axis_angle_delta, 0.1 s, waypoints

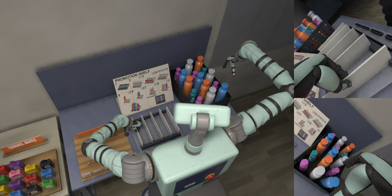R 398 -483 436, -24 8 -97, 97 -8 -24, 81, tips 13 -10 103, 18 89 104, 3 90 105. L 426 100 62, -1 1 -100, -10 99 1, 0, tips 13 -32 104, 20 -42 105, 5 -44 105. Base. Camera -278 297 1348, 58 -22 -79, -37 -93 -1

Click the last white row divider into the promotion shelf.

right position: -0.2 0.0 0.1; rotation: -0.06 -0.55 0.83 0.4; thumb: 0.0 0.0 0.0
left position: 0.1 0.1 0.4; rotation: 0.48 0.32 0.82 0.2; gripper: 0.1; thumb: 0.0 0.1 0.0; index: 0.0 -0.1 0.0; middle: 0.0 -0.1 0.0
base: 0.0 0.0 0.0
